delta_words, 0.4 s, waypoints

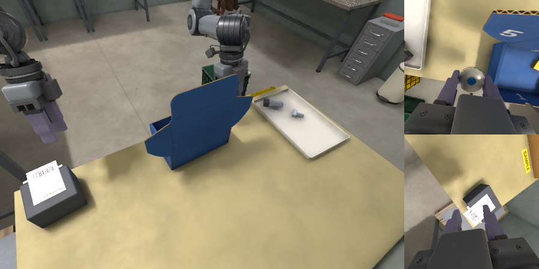R -325 379 318, 13 94 -32, 19 -34 -92, 44. L 112 445 539, 11 98 -17, -85 1 -52, 48. Base. Camera 555, 3 76 65, 100 -4 0

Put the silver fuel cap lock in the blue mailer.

R right 0 L left 92 down 6 near 42 tipaway 0 close 10 B500500500
